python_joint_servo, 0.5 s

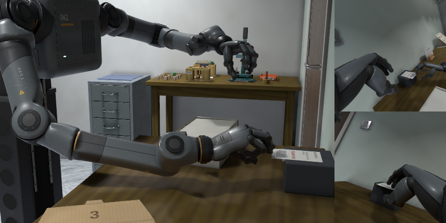R joints 20 20 -26 68 -18 15 64, 711 -96 879, 57 59 -57, 65 9 75, 29, tips 17 24 123, 26 70 125, 6 70 124, -13 40 67. L joints 24 76 -35 122 51 -16 45, 601 154 1046, 32 -53 -78, -79 31 -53, 38, tips 17 -19 124, 26 -74 124, 6 -74 124, -13 -40 66. Torso joints 657. Base. Camera 869 -1020 1192, -39 89 -22, 92 40 -1
right.servo_j([0.357, 0.348, -0.454, 1.190, -0.322, 0.265, 1.120])
right.gripper.move(0.029)
right.move_thumb(0.017, 0.024, 0.123)
right.move_index(0.026, 0.070, 0.125)
right.move_middle(0.006, 0.070, 0.124)
right.move_ring(-0.013, 0.040, 0.067)
left.servo_j([0.426, 1.323, -0.608, 2.136, 0.884, -0.283, 0.778])
left.gripper.move(0.038)
left.move_thumb(0.017, -0.019, 0.124)
left.move_index(0.026, -0.074, 0.124)
left.move_middle(0.006, -0.074, 0.124)
left.move_ring(-0.013, -0.040, 0.066)
torso.move(0.657)
base.move(0.000, 0.000, 0.000)

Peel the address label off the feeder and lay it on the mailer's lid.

right.servo_j([0.411, 0.319, -0.456, 1.115, -0.309, 0.277, 1.104])
right.gripper.move(0.023)
right.move_thumb(0.017, 0.028, 0.123)
right.move_index(0.026, 0.068, 0.124)
right.move_middle(0.006, 0.068, 0.124)
right.move_ring(-0.013, 0.040, 0.065)
left.servo_j([0.429, 1.324, -0.610, 2.134, 0.888, -0.282, 0.775])
left.gripper.move(0.040)
left.move_index(0.026, -0.075, 0.124)
left.move_middle(0.006, -0.075, 0.125)
left.move_ring(-0.013, -0.041, 0.067)
